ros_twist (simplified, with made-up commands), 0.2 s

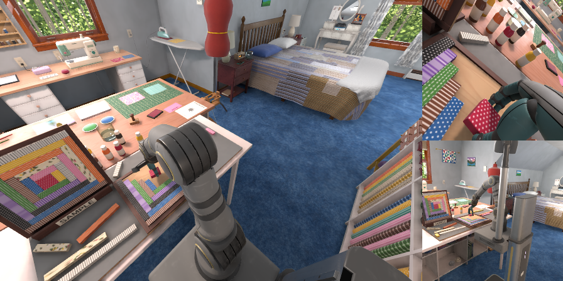R 470 -32 69, -20 4 -98, 97 -16 -21, 41, tips 12 12 104, 21 66 105, 6 64 105. Base. Camera -4 99 670, 49 -52 -70, -73 -69 0

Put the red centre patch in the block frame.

twist: {linear: {x: -0.059, y: 0.005, z: -0.017}, angular: {x: 0.01, y: 0.09, z: 0.47}}
gripper: {position: 0.026}
thumb: {thumb_x: 0.000, thumb_y: 0.000, thumb_z: 0.000}
index: {index_x: 0.000, index_y: 0.000, index_z: 0.000}
middle: {middle_x: 0.000, middle_y: 0.000, middle_z: 0.000}
cmd_vel: {linear: {x: 0.000, y: 0.000}, angular: {z: 0.00}}
